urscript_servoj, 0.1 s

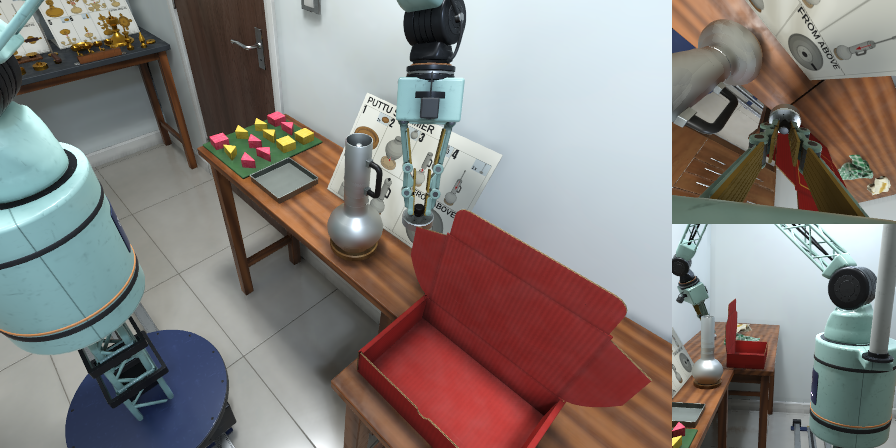R joints 28 47 103 -37 44 143, 617 -467 224, -30 -32 -90, 64 -77 5, 20. Torso joints 268. Camera 66 -814 744, 50 54 -68, 74 -67 1
servoj([0.4806, 0.8117, 1.8022, -0.6481, 0.7760, 2.5037])
rq_move(226)
set_torso([0.268])

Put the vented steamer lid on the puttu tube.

servoj([0.4506, 0.7472, 1.8052, -0.6286, 0.8310, 2.4895])
rq_move(238)
